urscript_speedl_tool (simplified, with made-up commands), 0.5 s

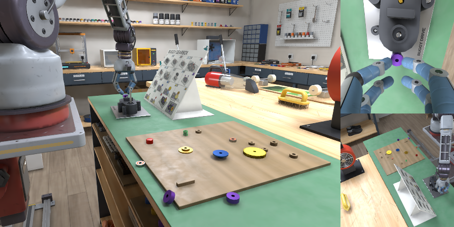R -214 208 1142, -6 100 7, -91 -3 -42, 15, tips 19 -15 147, 18 15 147, -18 15 146, -18 -14 147. Base. Camera 289, 0 27 96, 100 0 0

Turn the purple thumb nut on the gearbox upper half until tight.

speedl(in_tool([0.006, 0.022, 0.007, -0.11, 0.04, -1.27]), a=5)
rq_move(224)
set_thumb([0.000, 0.000, 0.000])
set_index([0.000, 0.000, 0.000])
set_middle([0.000, 0.000, 0.000])
set_ring([0.000, 0.000, 0.000])
set_base([0.000, 0.000, 0.000])
